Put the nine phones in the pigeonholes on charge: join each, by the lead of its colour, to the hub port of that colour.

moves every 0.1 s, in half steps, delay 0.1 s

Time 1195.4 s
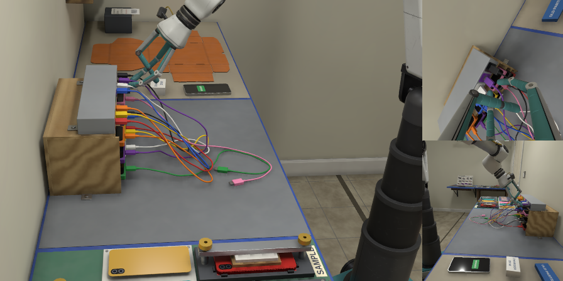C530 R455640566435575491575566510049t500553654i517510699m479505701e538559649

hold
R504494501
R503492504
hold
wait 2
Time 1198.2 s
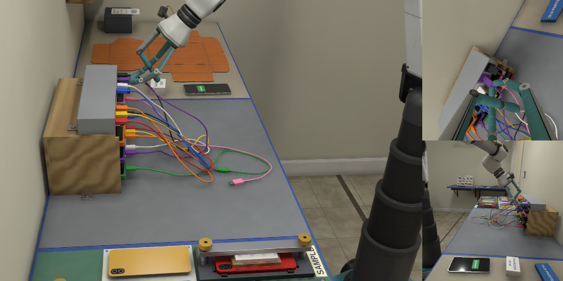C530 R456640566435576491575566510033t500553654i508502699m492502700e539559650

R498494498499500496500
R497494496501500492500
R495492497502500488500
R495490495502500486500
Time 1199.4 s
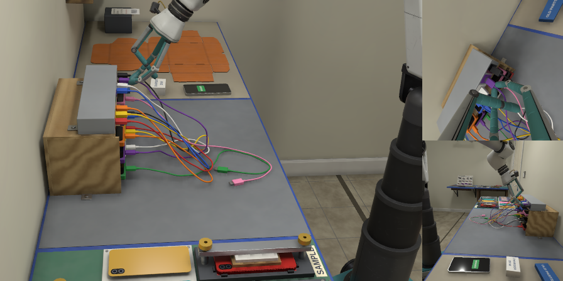C530 R454639566442581492580559511039t500553654i506510702m492510701e537558648

hold
hold
Ri499494498m505495497
Ri497491497m507493496
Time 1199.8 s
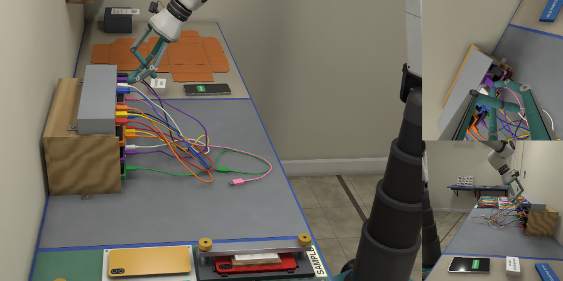C530 R454639566442581492581558511035t500553654i507506700m492506701e536557647

Ri496488496m509490495
Ri493484495m511486494
R492494499i491481495m512482494
R494494499i489479494m513480493
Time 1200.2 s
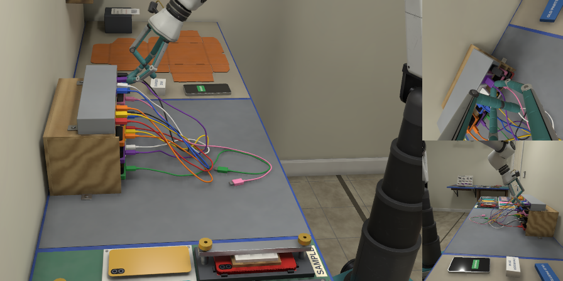C530 R454639565442581492581558511035t500553654i508506700m493506700e536557647

R498496500
R500496500
R500496500
hold
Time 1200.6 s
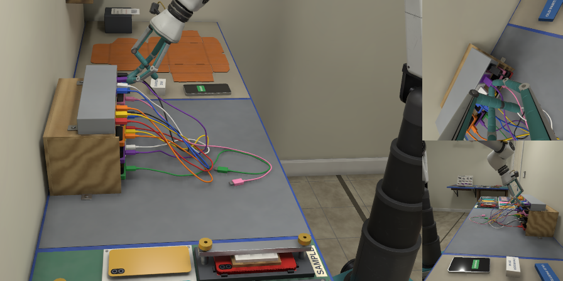C530 R455640566443581492581558511032t500553654i508501700m492501700e537557647

R498492498
R496490499
hold
hold
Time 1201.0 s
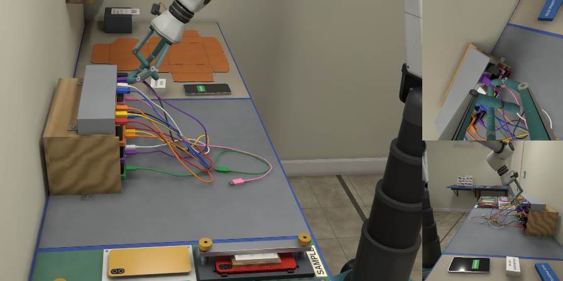C530 R455640566442581492581558511033t500553654i508498700m492498700e537558648

Ri512507499m488507499
Ri509506498m491506498
Ri510505497m490505497
Ri507505500m492505500
Ri501504502m498504502
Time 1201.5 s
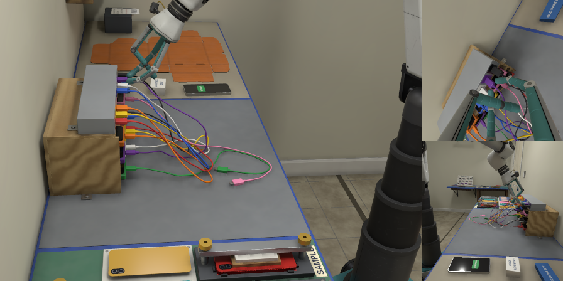C530 R454639566442581492580559511045t500553654i516504697m484504697e537557648

Ri498503502m502503502
Ri496501501m505501501
hold
hold
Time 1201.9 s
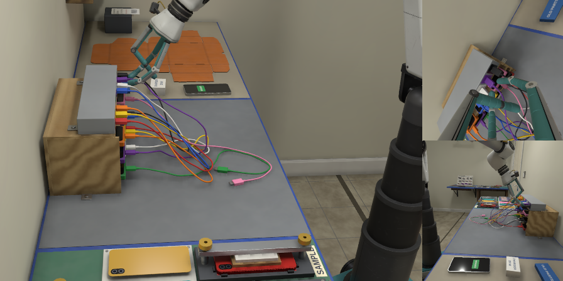C530 R454639566441581492580559511047t500553654i516508699m484509699e537557648

hold
R504492499i499501500
R506486499
R508476503
R509472507
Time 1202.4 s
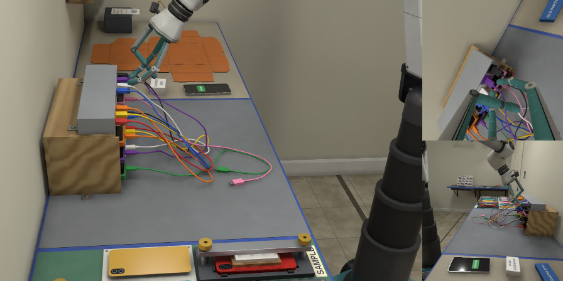C530 R454638566441581492580559511046t500553654i515509699m484509699e537557648

R505476523
R501484536
R498494545
R496504543
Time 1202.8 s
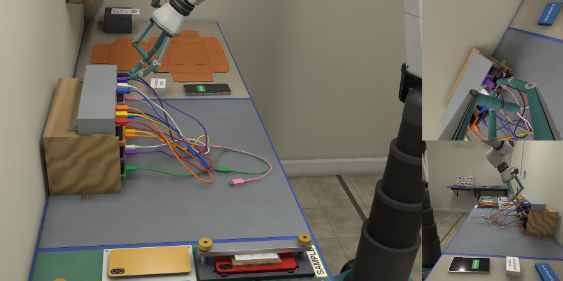C530 R454635569441581492580559511046t500553654i515509699m484509699e540557652

R496512531
R497518519
R497518507
R498516502
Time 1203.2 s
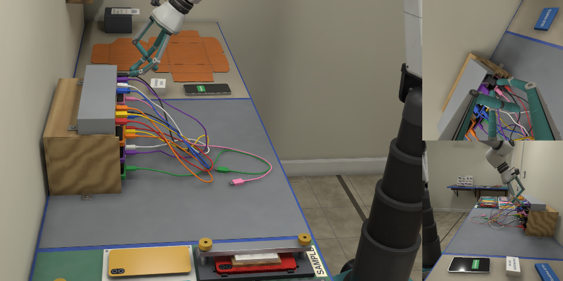C530 R454637574441581492580559511046t500553654i515509699m484508699e542558654

R500510500
R502506500
hold
R504500497
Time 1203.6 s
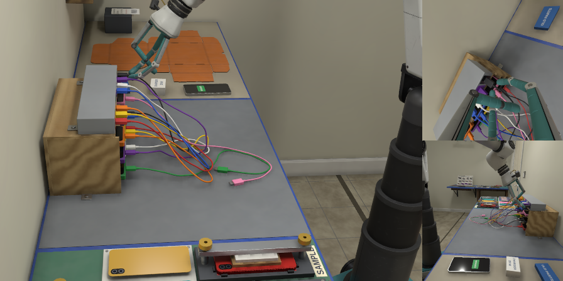C530 R453639574441581492580559511046t500553654i515509699m484508699e542559653

hold
hold
hold
Ri490494500m510495500
hold
